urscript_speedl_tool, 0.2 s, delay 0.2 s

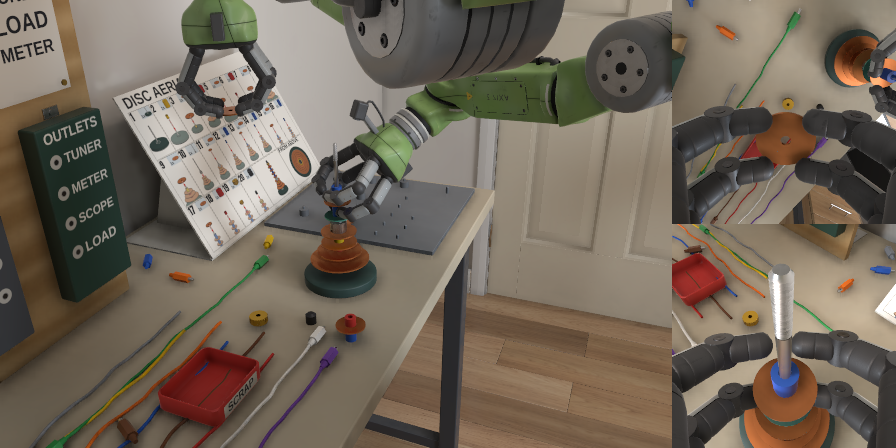R -30 388 859, -76 56 -33, -40 0 92, 10, tips 18 -14 131, 18 12 130, -18 14 131, -18 -13 131. L -150 240 834, 0 100 0, 99 0 11, 18, tips 18 18 131, 18 -15 131, -18 -14 131, -18 15 130. Base. Camera 520, -2 44 90, 100 4 0

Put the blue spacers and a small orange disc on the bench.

speedl(in_tool([0.000, 0.000, 0.000, 0.00, 0.00, 0.00]), a=5) # right
rq_move(255) # right
set_thumb([0.000, 0.012, 0.000]) # right
set_index([0.000, -0.014, 0.000]) # right
set_middle([0.000, 0.000, 0.000]) # right
set_ring([0.000, 0.000, 0.000]) # right
speedl(in_tool([0.000, 0.000, 0.000, 0.00, 0.00, 0.00]), a=5) # left
rq_move(250) # left
set_thumb([0.000, 0.000, 0.000]) # left
set_index([0.000, 0.000, 0.000]) # left
set_middle([0.000, 0.000, 0.000]) # left
set_ring([0.000, 0.000, 0.000]) # left
set_base([0.000, 0.000, 0.00])
